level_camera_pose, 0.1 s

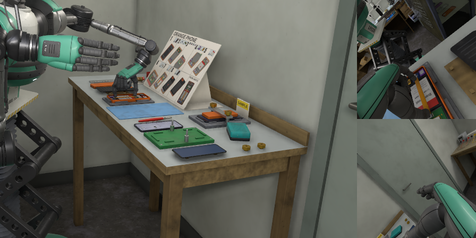R -181 187 1076, 60 19 78, 80 -9 -59, 96, tips 15 -12 123, 21 106 124, 4 106 125, -13 107 122, -28 104 102. L -189 501 1846, 0 100 0, 90 0 44, 47, tips 15 -4 124, 15 -89 125, 7 -43 74, -10 -40 66, -21 -39 59. Camera 1354, 2 31 95, 100 -7 0
R455547519560519578580491441096t500500500i500500500m500500500r500500500l500500500 L453625711500600500590500544047t500500500i500500500m500500500r500500500l500500500

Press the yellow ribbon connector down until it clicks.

R455547519560520578580491441096 L453624712499600500590501544057t498507500i500492500l500500499
